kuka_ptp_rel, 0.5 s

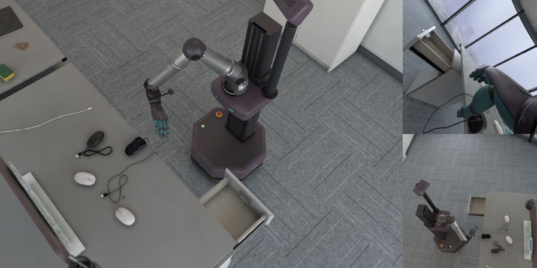R joints 21 43 -15 103 -103 -80 13, 513 -63 814, 41 32 -85, 13 91 40, 90, tips 15 -5 124, 21 100 125, 4 99 125, -12 100 122, -28 99 105. Torso joints 560. Camera 1077 769 2449, -37 -36 -86, -74 67 4

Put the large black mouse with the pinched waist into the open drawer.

PTP_REL {A1 -3.60, A2 -1.88, A3 -1.87, A4 -7.94, A5 -4.94, A6 5.13, A7 -5.25}
GRIP(89.7)
